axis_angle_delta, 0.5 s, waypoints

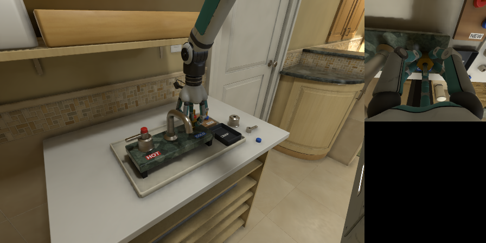R 613 -120 112, 0 0 -100, -86 -51 0, 37, tips 0 -26 147, 25 -8 147, 16 22 146, -15 21 147, -25 -8 147. Base. Camera 205 346 469, 61 -61 -51, -71 -71 0

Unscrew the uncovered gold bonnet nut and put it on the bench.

position: -0.1 -0.1 0.0; rotation: 0.00 0.00 1.00 41.6; gripper: 1.6; thumb: 0.0 1.3 -0.6; index: -1.9 0.6 -0.9; middle: -1.1 -1.5 -0.8; ring: 1.1 -1.6 -0.8; little: 1.8 0.6 -0.8
